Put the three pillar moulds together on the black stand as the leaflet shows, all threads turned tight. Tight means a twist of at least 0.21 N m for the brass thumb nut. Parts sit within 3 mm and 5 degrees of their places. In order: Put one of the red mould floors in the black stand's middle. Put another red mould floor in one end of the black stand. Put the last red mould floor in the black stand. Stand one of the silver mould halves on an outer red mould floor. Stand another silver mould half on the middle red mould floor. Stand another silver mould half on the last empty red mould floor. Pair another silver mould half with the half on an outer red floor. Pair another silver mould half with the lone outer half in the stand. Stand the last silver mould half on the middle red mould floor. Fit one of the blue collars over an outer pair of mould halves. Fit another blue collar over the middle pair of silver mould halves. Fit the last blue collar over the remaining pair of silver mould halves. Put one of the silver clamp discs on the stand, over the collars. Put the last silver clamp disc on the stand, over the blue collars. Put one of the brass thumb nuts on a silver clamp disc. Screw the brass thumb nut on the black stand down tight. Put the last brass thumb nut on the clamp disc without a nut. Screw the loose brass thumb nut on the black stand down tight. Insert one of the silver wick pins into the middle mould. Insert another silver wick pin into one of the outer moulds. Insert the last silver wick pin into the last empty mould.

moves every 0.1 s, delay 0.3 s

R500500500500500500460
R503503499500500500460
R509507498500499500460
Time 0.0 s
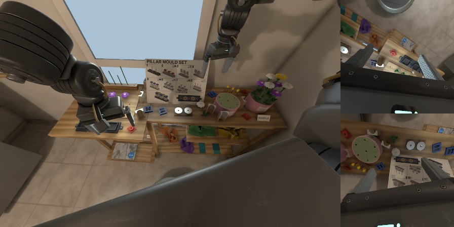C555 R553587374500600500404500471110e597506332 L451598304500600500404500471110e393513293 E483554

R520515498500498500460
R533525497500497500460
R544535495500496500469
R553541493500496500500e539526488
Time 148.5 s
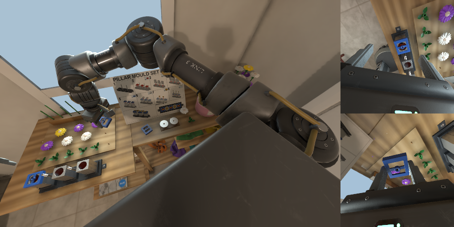C555 R416628329483598503481500402050e484542340 L349619262499600500523500597110e352530204 E466554

B500500571
B500500571
B500500568
B500500562
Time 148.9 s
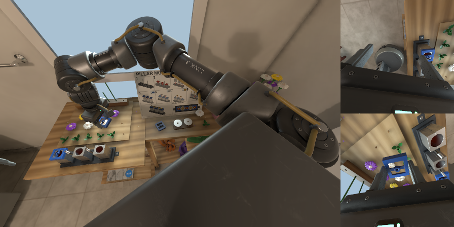C555 R416628329483599503481500402050e485542341 L350620262500600500523500597110e353530204 E466554

B500500551
B500500540
B500500526
R502500502 L502499502 B500500512
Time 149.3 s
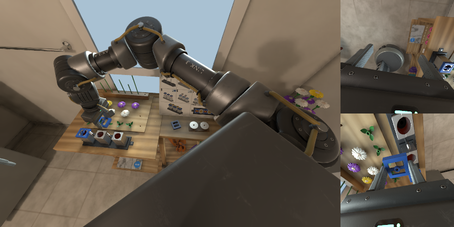C555 R416628329483599504481500402050e485542341 L350620262500600500523500597110e353530205 E466554

R503500502 L502499503
L501500503
hold
hold
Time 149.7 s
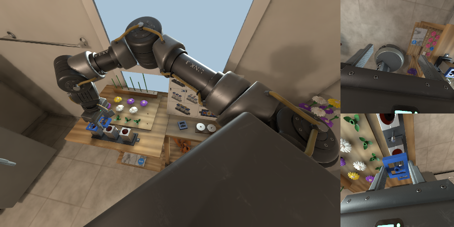C555 R416628329483598504481500402050e485542341 L350619262500600500523500597110e353530205 E466554

hold
hold
hold
R500500501
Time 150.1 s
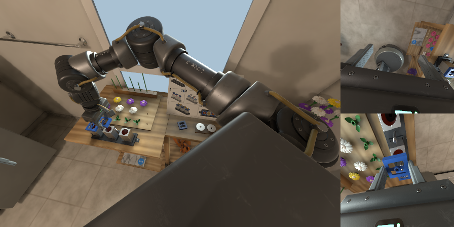C555 R416628329483598503481500402050e485542341 L350620262500600500523500597110e353530205 E466554

hold
hold
R500505498
R499511498
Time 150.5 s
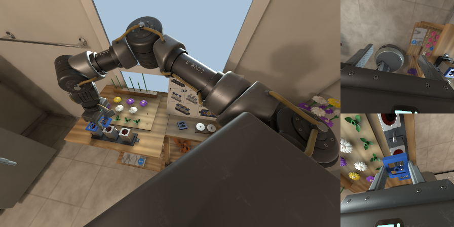C555 R416628329483598503481500402050e485542341 L349620262500600500523500597110e353530205 E466554

R498521497500499500500
R497528497
R497525498
R499516499
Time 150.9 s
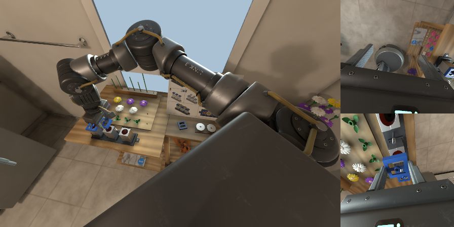C555 R416631328483598503482500402050e484543341 L349620262500600500523500597110e353530205 E466554

R500508499
hold
hold
hold
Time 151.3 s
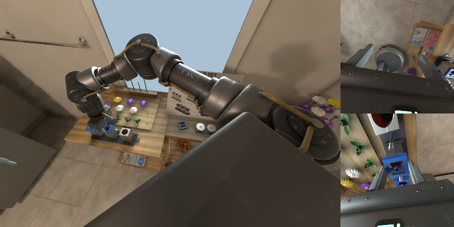C555 R415641327483599503482500402050e482551340 L350620262500600500523500597110e353530205 E466554

hold
R501501500
R501503500
R501504500
R501505500
R500505500
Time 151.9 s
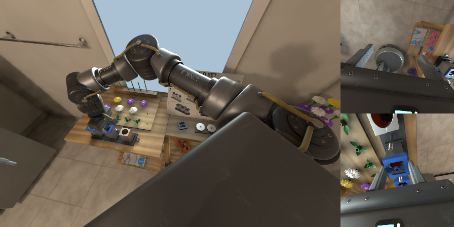C555 R415641327483598503482500402050e482552340 L350620262500600500523500597110e353530205 E466554

R500505501
R500505500
R500504500
hold
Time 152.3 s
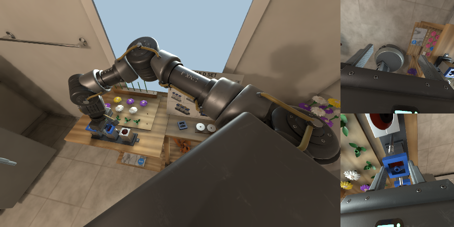C555 R415643327483599503482500402050e482553340 L350620262500600500523500597110e353530205 E466554

hold
R501501500500500500510
hold
hold
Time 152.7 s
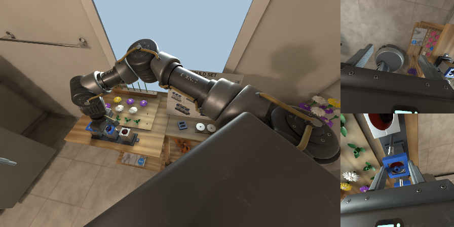C555 R415645328483598503482500402050e482554340 L349619262500600500523500597110e353530205 E466554

hold
hold
hold
hold
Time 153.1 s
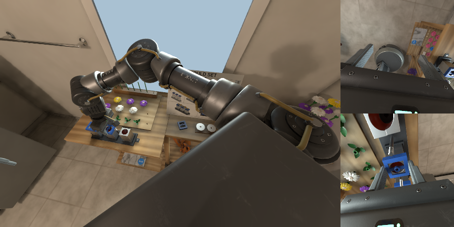C555 R415645328483598503482500402050e482554340 L349620262500600500523500597110e353530205 E466554

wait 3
R500490500
R501481500500499500507
R509481502500496500500e508481507
R520487503500490499500e515484514
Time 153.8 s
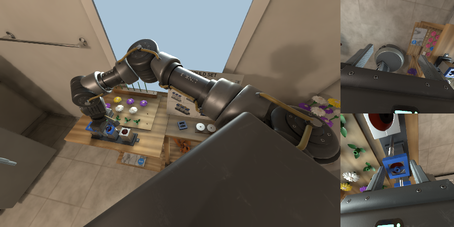C555 R415645328483598503482500402060e482554340 L350620262500600500523500597110e353530205 E466554

R537493506500480498500e527488524
R553498509500471497500e538488531
R565500512500465497500e548486534
R571500512500462497500e552485532
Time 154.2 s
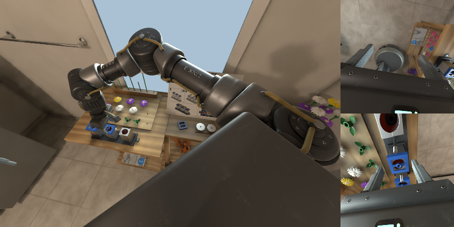C555 R419638328483599502490501401067e486548343 L350620262500600500523500597110e353530205 E466554

R574500512501460496500
R572500512502461496500
R571500512502461497500
R573500513502460497500e553486515
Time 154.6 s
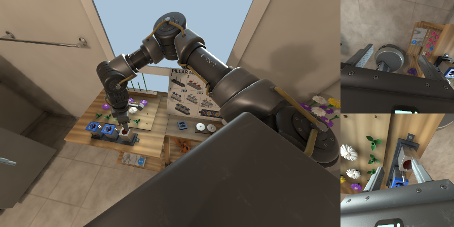C555 R449637333489599495545501411067e510540359 L349619262500600500523500597110e353530205 E466554

R573501514503461497500
R572503514503461497500
R571512513503461498500e558511509
R568523513503462499500e564527508
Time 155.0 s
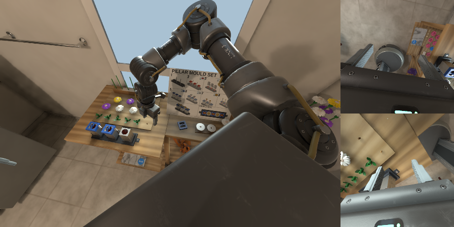C555 R476637338495600494583501445067e527537365 L350620262500600500523500597110e353530205 E466554

R558534511503468499500e558541505
R545539509502476500500e544541500
R526531505501485500500e524528499
R511519502501493500500
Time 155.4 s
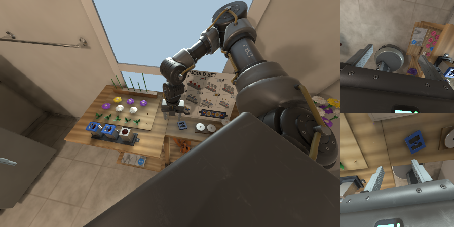C555 R510644345499600498600501506067e559546370 L349620262500600500523500597110e353530205 E466554

R502509500
hold
hold
hold
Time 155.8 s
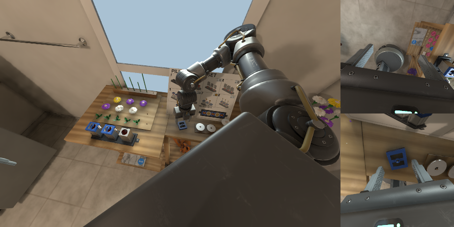C555 R520656347500600500597500525067e566555369 L349620262500600500523500597110e353530205 E466554

R501504501
R500509501
R500516501
R500520501
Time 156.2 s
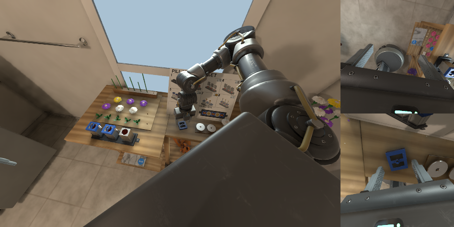C555 R520657347500600500597500524067e566555369 L349620262500600500523500597110e353530205 E466554

R500517500e500517499
R500511500500500500477e502516498
R501505500
R501502500
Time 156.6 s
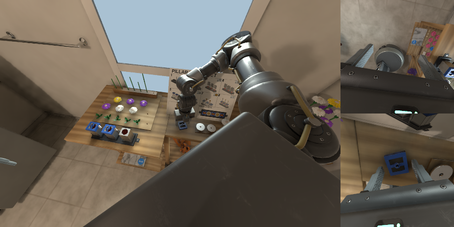C555 R520664347500600500597500524067e566561369 L350620262500600500523500597110e353530205 E466554

hold
hold
R500501500
R500501500500500500490
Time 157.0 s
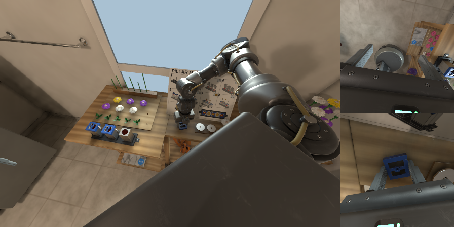C555 R520666348500600500597500524051e567563369 L349620262500600500523500597110e353530205 E466554

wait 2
R499493499
R495483498501498500500
R484468496500494500500
R472455492500489500500
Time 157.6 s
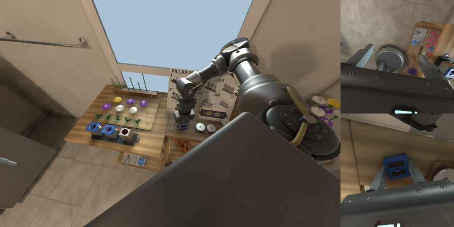C555 R520666347500600500597500524050e567563369 L349620262500600500523500597110e353530205 E466554

R457450487500483499500
R446454484500478499500e440463499
R439467483500476500500e435470494
R438480482499475500500
